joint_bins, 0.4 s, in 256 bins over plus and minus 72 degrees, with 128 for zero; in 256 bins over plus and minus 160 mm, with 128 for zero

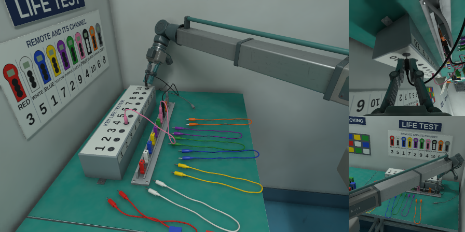R joints -53 93 265 265 36 -97 -94, 533 848 131, -51 28 -81, -50 -87 2, 11. Torso joints 579. Base. Camera -385 571 538, 83 15 -53, 16 -99 -4

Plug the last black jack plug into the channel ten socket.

128 127 128 128 128 129 127 0 128 128 128 128
